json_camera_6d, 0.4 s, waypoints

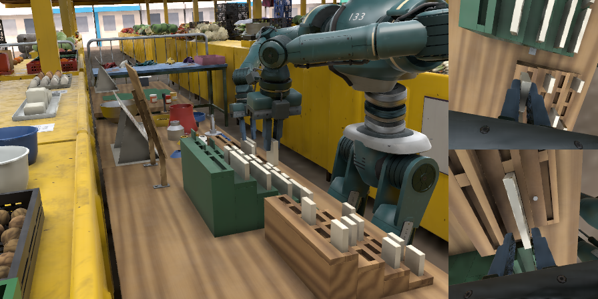R 87 -46 1530, 10 99 13, 95 -13 27, 25. L 107 -13 980, -1 90 44, 95 -13 28, 11. Base. Camera 516, -5 -96 -29
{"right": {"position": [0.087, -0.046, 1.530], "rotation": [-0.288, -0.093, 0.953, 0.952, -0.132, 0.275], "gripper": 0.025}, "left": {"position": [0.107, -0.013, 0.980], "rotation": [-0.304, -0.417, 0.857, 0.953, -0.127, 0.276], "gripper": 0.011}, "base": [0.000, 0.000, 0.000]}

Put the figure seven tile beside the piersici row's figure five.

{"right": {"position": [0.087, -0.046, 1.530], "rotation": [-0.289, -0.092, 0.953, 0.952, -0.130, 0.276], "gripper": 0.025}, "left": {"position": [0.047, -0.054, 1.106], "rotation": [-0.304, -0.419, 0.856, 0.953, -0.124, 0.277], "gripper": 0.000}, "base": [0.000, 0.000, 0.000]}
